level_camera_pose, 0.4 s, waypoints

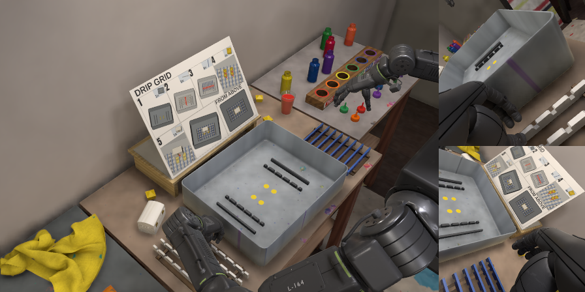R 420 820 1020, 0 100 0, -97 0 25, 81, tips 13 -10 103, 18 89 104, 3 90 105, -11 90 102, -24 88 86. L -17 1010 644, 0 100 0, -67 1 -74, 14, tips 12 -26 104, 20 -52 105, 5 -53 105, -8 -34 56, -18 -33 51. Base. Camera 1060, 0 70 71, 100 0 0
R605705505500600500403500525081t500500500i500500500m500500500r500500500l500500500 L496753411500600500433501426014t500500500i500500500m500500500r500500500l500500500 B500500500

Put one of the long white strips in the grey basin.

L496759411500600500433501426014
